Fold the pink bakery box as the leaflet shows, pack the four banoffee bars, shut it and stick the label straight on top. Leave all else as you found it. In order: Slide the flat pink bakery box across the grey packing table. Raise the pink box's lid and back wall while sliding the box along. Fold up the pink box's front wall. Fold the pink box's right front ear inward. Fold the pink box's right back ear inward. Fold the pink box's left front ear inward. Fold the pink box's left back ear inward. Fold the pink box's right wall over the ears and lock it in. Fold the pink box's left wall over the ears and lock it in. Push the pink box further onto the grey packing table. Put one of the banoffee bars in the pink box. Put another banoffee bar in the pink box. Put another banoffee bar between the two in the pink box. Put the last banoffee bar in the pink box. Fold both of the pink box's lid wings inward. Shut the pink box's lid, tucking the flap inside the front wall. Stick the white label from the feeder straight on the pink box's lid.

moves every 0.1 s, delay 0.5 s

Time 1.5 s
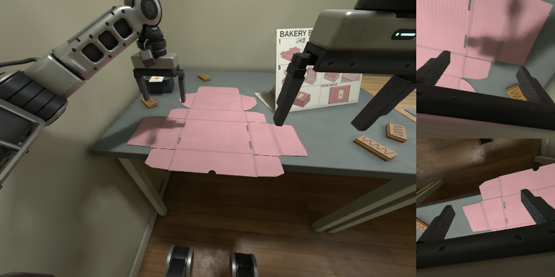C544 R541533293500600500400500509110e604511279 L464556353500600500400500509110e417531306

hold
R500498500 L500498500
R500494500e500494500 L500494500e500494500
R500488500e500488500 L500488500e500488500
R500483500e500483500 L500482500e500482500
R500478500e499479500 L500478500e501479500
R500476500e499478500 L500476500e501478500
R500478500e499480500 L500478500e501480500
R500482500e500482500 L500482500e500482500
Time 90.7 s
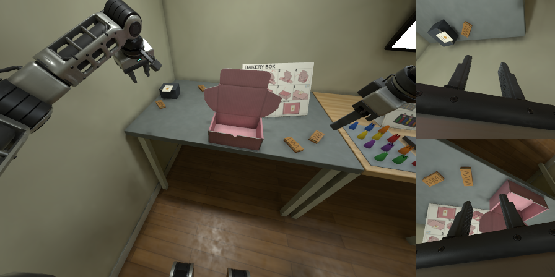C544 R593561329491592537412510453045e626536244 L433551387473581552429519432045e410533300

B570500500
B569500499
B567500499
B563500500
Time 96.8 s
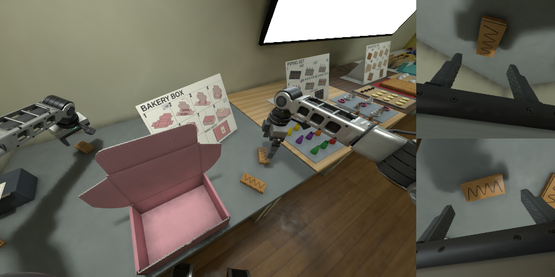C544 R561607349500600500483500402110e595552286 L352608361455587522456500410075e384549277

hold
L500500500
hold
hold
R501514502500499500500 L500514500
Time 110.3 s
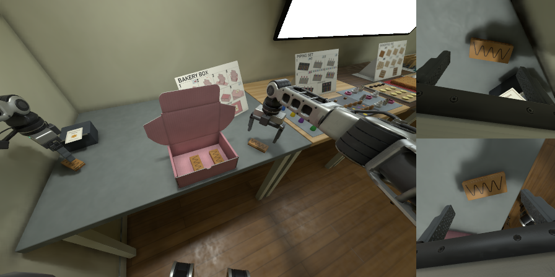C544 R560607366500600500577500436110e577547296 L354608337500600500410500544110e378532272

R500529500500499500500 L506528498500496500500e503505505
R499533500 L507532498500496500500
R500528501 L505528498501497500500
R499523501 L502524498
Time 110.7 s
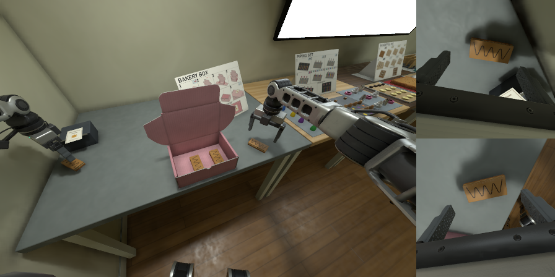C544 R560608366500600501577500436110e577547296 L354608337500600500410500544110e378532272

R499519500500500500500 L500519500
R500511500 L500513500
R499504501500500500470 L500513500499501498471
L501512500498501497500
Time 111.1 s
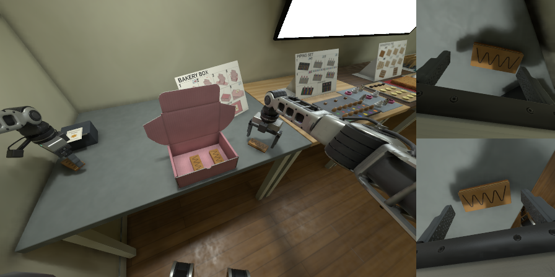C544 R560620366500600500577500437110e572552296 L357620336500600500408500539110e379535274

L501512499
hold
R499498501 L503509496
R498482502 L503495496
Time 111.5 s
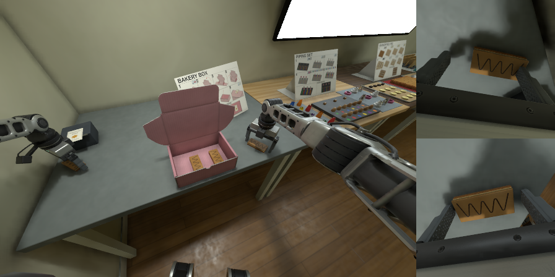C544 R559625367500600501577501437089e568554297 L356622337497600503408496538091e379536275

R496465500e520484501 L503477496
R488455492500503500500 L502458498
R479454483499506500500 L502452499
R469455478499509500500 L500470499
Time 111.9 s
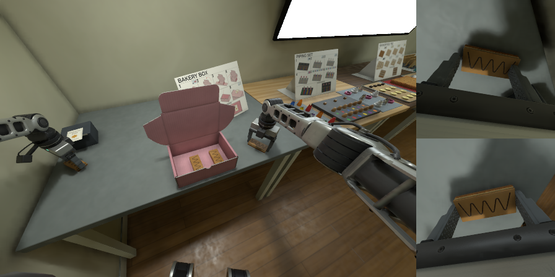C544 R560625366500600500577501437089e569554297 L356622338496600502408496539080e380536276

R463457475499510500500 L499490500
R460461473499510500500
R457466471500511501500
R452478469500512501500
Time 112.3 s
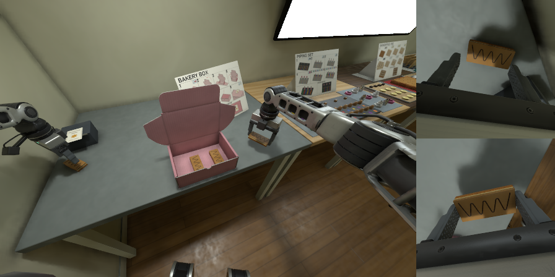C544 R553605362500600500573500432089e579547295 L357606336500600500408500539080e377531270

R449493468499513500500e485503505
R447507467499513500500e480507506
R447515468499513500500
R448518468500513501500
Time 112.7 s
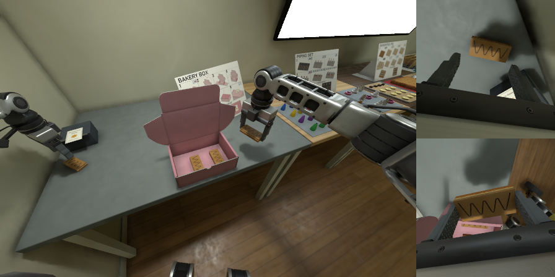C544 R538590351500600501563500423089e582544295 L357605336500600500408500539080e377530270

R452517471500512501500
R470510481500507500500
hold
hold
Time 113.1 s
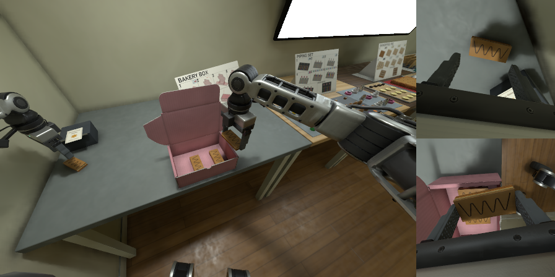C544 R513592335501600500545500411089e574547297 L357605336500600500408500539080e377530270

hold
hold
hold
R500500501
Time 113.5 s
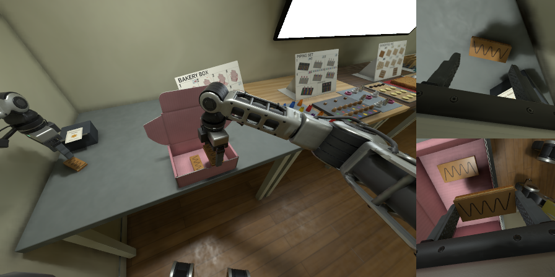C544 R502596329501600500537500407089e567551298 L357605336500600500408500539080e377530270

hold
hold
hold
R492506521 L500500500500500500530
R485514539500499500500 L500503500
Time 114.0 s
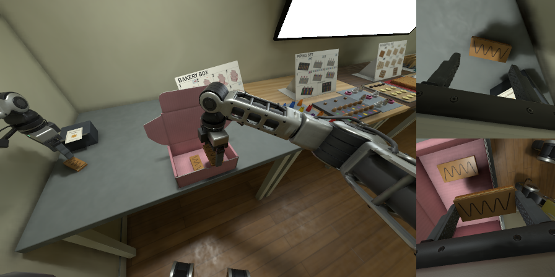C544 R503596329501600500537500407089e567551298 L357605336500600500408500539080e377530270

R487529533 L497517502
R493541518 L495530503
R498547508 L496535503e510512517
R499546503 L496533503
R499536501 L497527502
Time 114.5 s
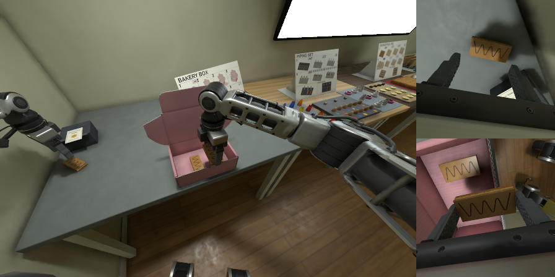C544 R500598335500600499537499407089e559550299 L357605336500600500408500539104e377531270

R499523500 L499522500
R500511500 L500512500
R500504499500500501511 L500504500500500500470
hold
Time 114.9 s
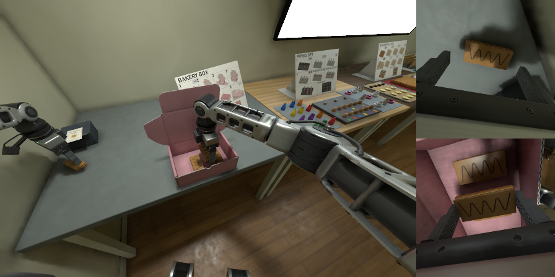C544 R498615342501600500538499407089e553557297 L355617337500600500408500539110e381536276

hold
hold
R501497500 L500496500
R501482500 L500481500
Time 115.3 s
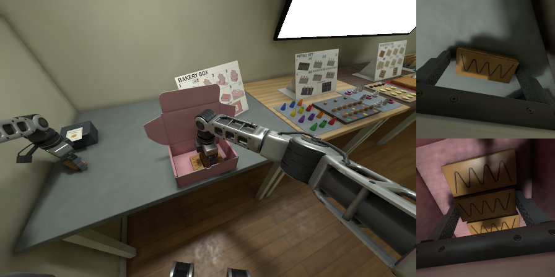C544 R497624342500600500538500407099e551559296 L355625338500600500408500539102e383539279

R500464500 L503465501499500501500
R501450498e509477509 L517460505496500503500
R503447493e513476508 L533464509493501505500
R510457477e526486503 L544469513490501506500
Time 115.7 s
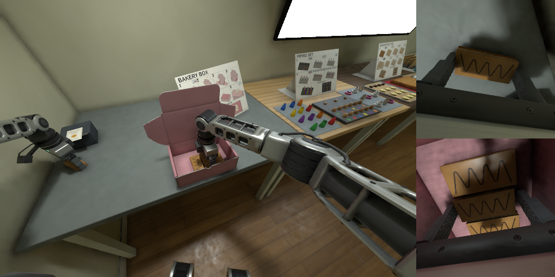C544 R497623342500600500538500407100e552559295 L355625338500600500408500539089e383539278

R518470462500500500495 L549472513489501506500
R532482477501503502500 L554475508492503505500e513486517
R543490504501507506490 L557478501496505503500e506485506
R549494518502508508500 L558483492502507499500e495487492
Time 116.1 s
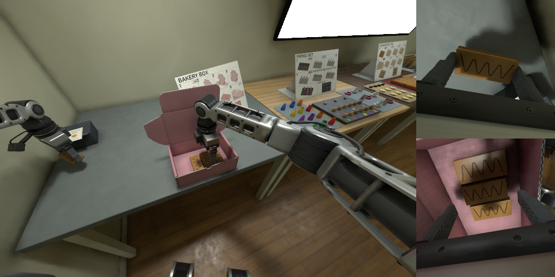C544 R498602340500600500538501407100e557551298 L364608340495600493408498540089e381531276

R550494521502508508495 L559487484506509495500e488492483
R550493521503509507500 L559490478509510493500e485497478
R549493522503509507495 L559491477510511492500e486499478
R549493522503509508500 L559491477510511491500e490498483
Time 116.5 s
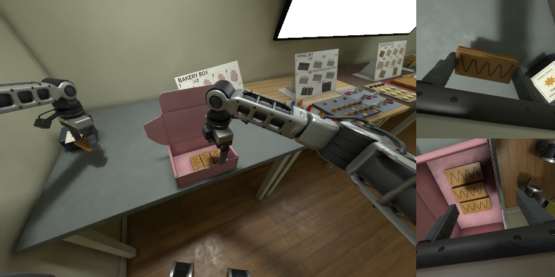C544 R511595333496600502533504406090e575551296 L385598343488598484410496544089e385525283

R550494522503509508495 L560491477510511491500
R550494522503509507500 L561493479508512493500
R547493521503508507500 L562497482505514495500
R531496514502505505500 L563502486501515498500
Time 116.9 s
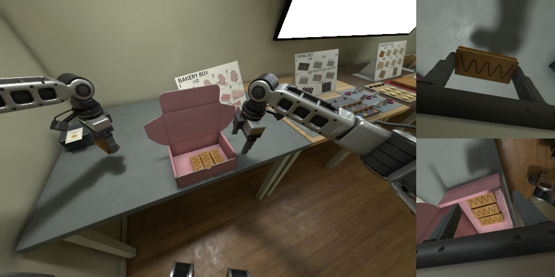C544 R532592343485599508520511403080e591550289 L410594335494600498418496557089e380523275

R512499505 L563506489498516500500e532491541
L562508491496517502500e542491546
L561509493496517503500e549494545
L562509493496517503500e553499541
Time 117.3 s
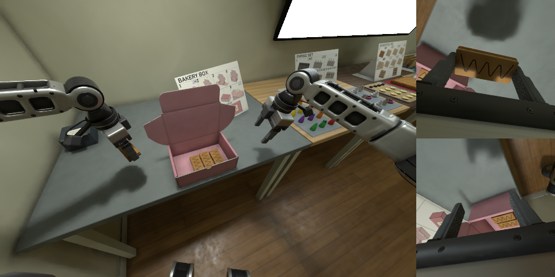C544 R556588353474595515504517402075e601550282 L440591326504599510431496572089e380522275

L559509493496516503500e556502535
L538506495497510501500
L514502498
hold
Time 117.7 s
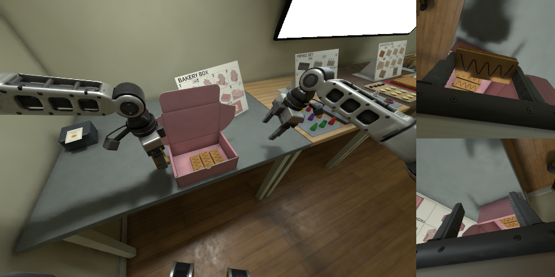C544 R557588353473595516504517402075e602549281 L467594322502600504451498587089e398518295

L499499501500500500500
hold
hold
L499500500
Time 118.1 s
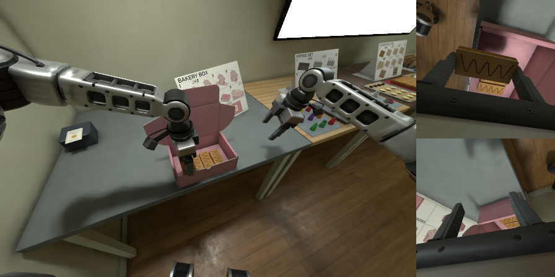C544 R556589353474595516504517402075e602550281 L480597320500600500462500593089e413520304

hold
L499500500
L499500500
hold
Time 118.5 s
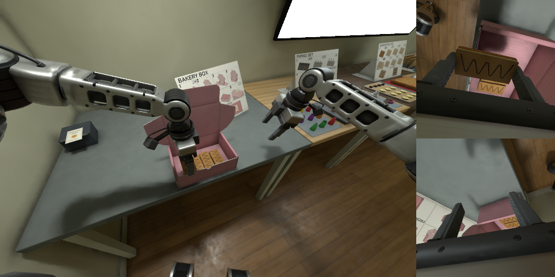C544 R557589353474595516504517402075e602550281 L480596320500600500462500593089e414520304

hold
L491506520
L483514537500499500500
L485529532
L492542517e505521504
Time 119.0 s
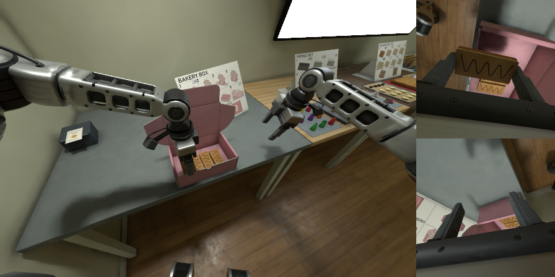C544 R557589353474595516504517402075e602550281 L480596320500600500462500593089e413520304

L497547507e509522505
Re500502500 L499544503e509522504
L499535501e506519502
L500523500e504511501
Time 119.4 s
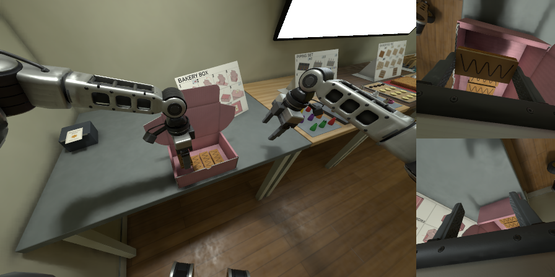C544 R557589353474595516504517402075e602550281 L475606332500600499462501592089e413524304

L500511500
L500503500500500500511
hold
hold
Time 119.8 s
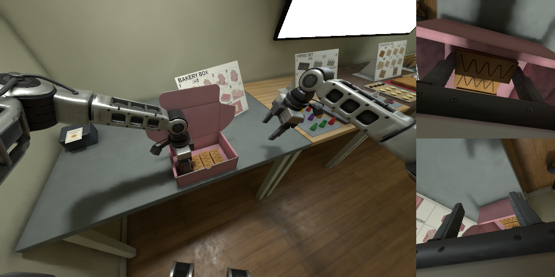C544 R557588353474595516504517402075e602550281 L474622333500600500462500592089e416533306

hold
L500497500
L500482500
L500464499
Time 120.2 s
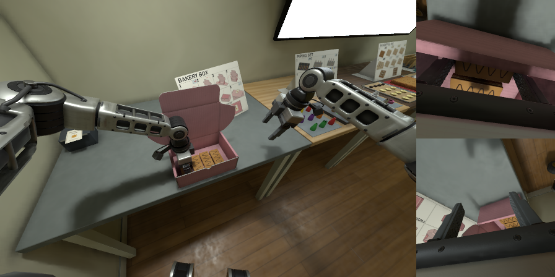C544 R557589353474595516504517402075e602550281 L474624333500600500462500592100e417535306

L501451498
L503447493e491472495
L510456475e496473496
L512469458500499500488
L490481461502493499500
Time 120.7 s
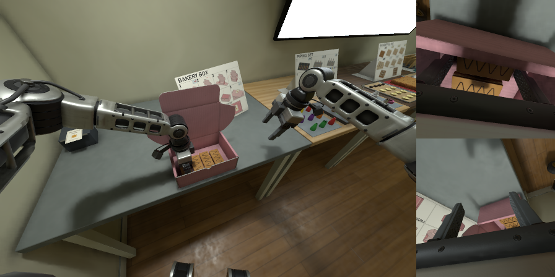C544 R557589353474595516504517402075e602550281 L474616333500600500462500592100e415531306

L463488474505487497489
L449491485506485495500
L448491495507486495494
L452492514509489496500e457504456
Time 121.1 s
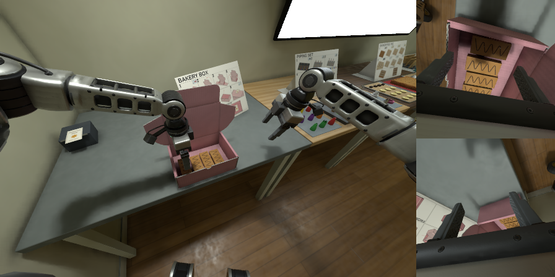C544 R557589353473595516504517402075e602550281 L477599326500600500462500592100e412520303

L456493531511491497500e469504463
L461493542512494497500
L467493544511496498500
L480495528507498500500
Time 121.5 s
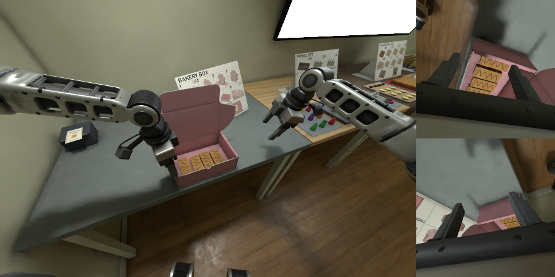C544 R557588353473595516504517402075e602550281 L462593316505599509446495584075e390519287

L493498510
hold
hold
hold
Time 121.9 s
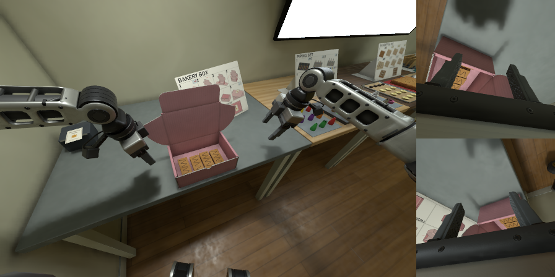C544 R557588353473595516504517402075e602550281 L442589332509596528435484574075e380522275

hold
L501500499
L502500500
hold
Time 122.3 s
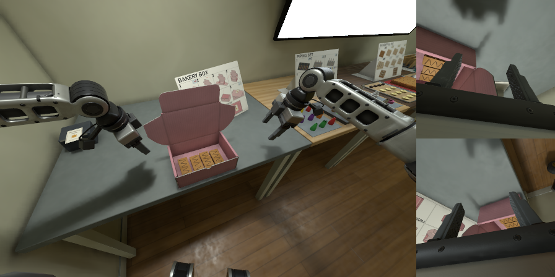C544 R557588353474595516504517402075e602550281 L440589334508595530435482574075e380522274

hold
hold
R512488511497500499485 L520496481499494501485
R524476523494500498475 L541493465499490501475
R526467526493499498500 L556492474501497497500e522487529
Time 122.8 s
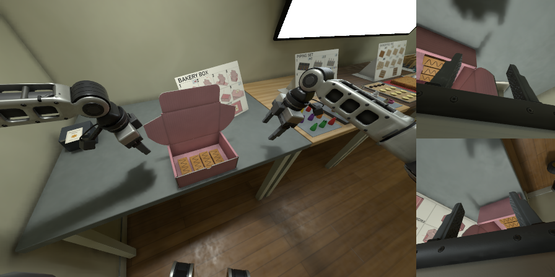C544 R557588353474595516504517402075e602550281 L440589334508595530435482574075e380522275

R522465522492499497500 L560493493502506492500e527489531
R514467517493499497500 L554494506502512490500
R509471512495499497500 L545496513502515489500
R507474510496499497500 L541496515502516489500
R505480507 L530496512502512492500
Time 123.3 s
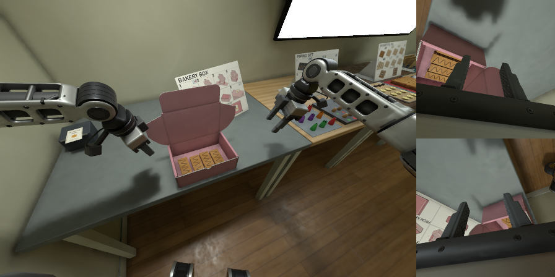C544 R564580361475596509504510401050e596542288 L455586325507595530430483569050e386519283

R502491503499500499500 L513498506
L503499502
hold
hold
